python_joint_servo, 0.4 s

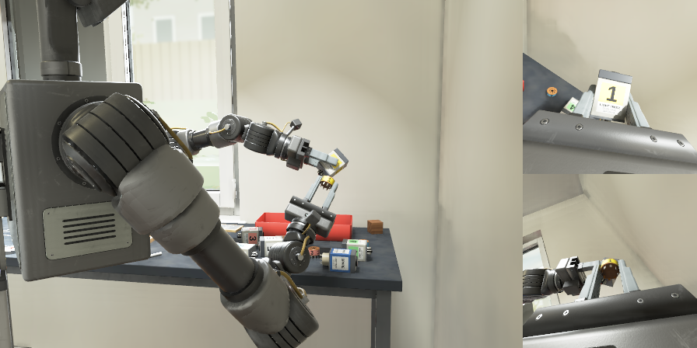R joints 38 5 -71 80 63 14 -126, 628 -7 225, 69 19 70, 58 -73 -37, 31. L joints 79 33 -69 97 -35 -20 -65, 707 63 263, 68 -65 -35, -51 -76 41, 47. Torso joints 614. Camera -74 -824 390, 53 84 -13, 84 -54 -2
right.servo_j([0.657, 0.081, -1.244, 1.394, 1.097, 0.237, -2.191])
right.gripper.move(0.031)
left.servo_j([1.371, 0.583, -1.206, 1.687, -0.603, -0.355, -1.138])
left.gripper.move(0.047)
torso.move(0.614)

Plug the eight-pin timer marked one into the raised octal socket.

right.gripper.move(0.000)
left.servo_j([1.194, 0.535, -1.179, 1.796, -0.189, -0.544, -1.250])
left.gripper.move(0.038)
